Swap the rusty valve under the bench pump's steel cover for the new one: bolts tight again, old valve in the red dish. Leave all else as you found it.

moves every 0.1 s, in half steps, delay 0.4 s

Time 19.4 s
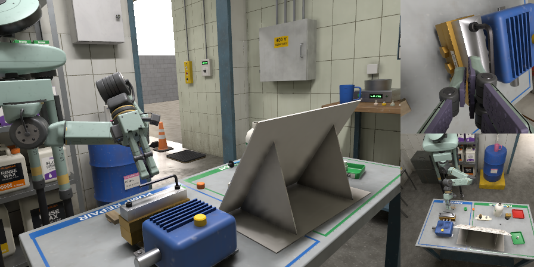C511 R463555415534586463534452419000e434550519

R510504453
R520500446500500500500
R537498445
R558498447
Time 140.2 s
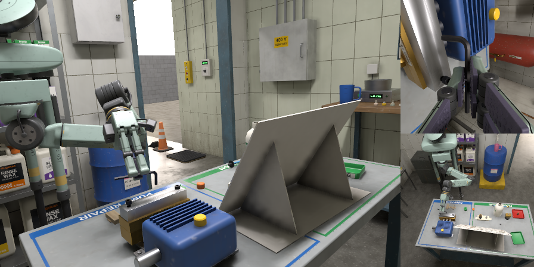C511 R459548398539566436536425445005e432552516

R494512491
hold
R500504500
hold
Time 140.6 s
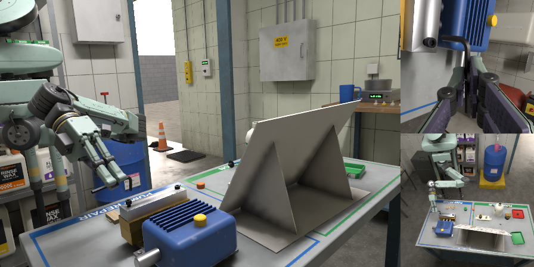C511 R451548385565563458552422464005e437539492

hold
R502504501500498500500
R502510501
R500512500500496500500
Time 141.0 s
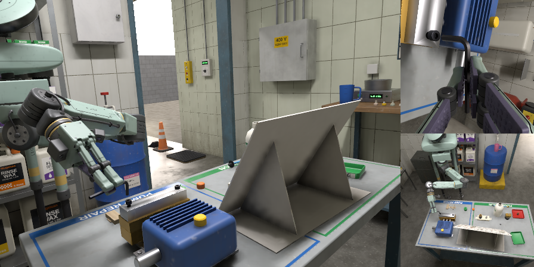C511 R450549384567562460552422467005e437539490

R500512500498496499500
R500510500
R502508501
R500504500
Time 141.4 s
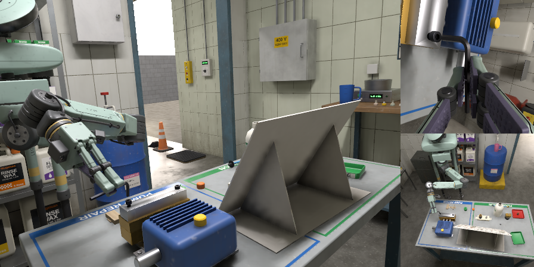C511 R450550384568562461553422467005e437540490

R500504500
R501504498499500497500
R500504500497500493500
R498504503492506487500
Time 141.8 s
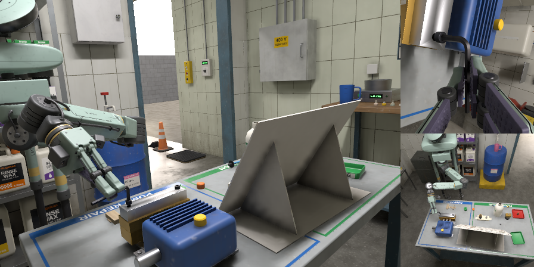C511 R450552384569562461553421469005e437541489

R494504505487512484500
R492504509488516485500
R493504507492518490500
R493504507496520495500
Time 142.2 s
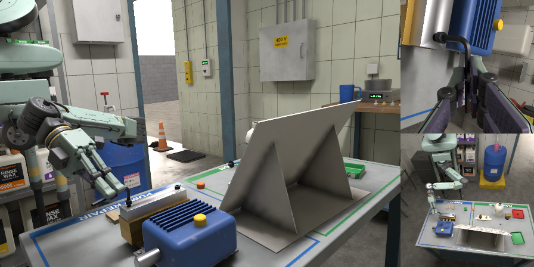C511 R450553384570560461552420469005e437541490

R496502507499520497500
hold
R499502502502504501500
hold
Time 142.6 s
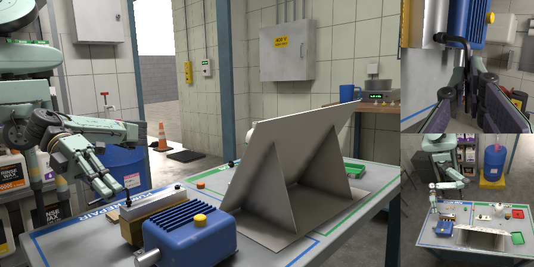C511 R449554385571549450540413471005e437546498

hold
R500500500500500500516
hold
hold
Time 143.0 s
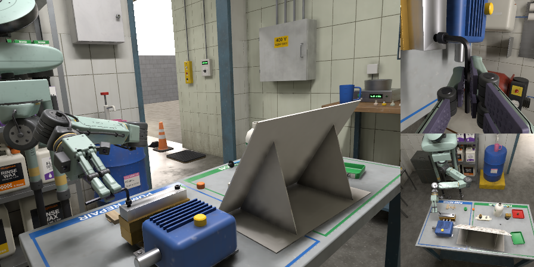C511 R448554386567548443536412468005e436547504

R500500500
hold
hold
R499500502
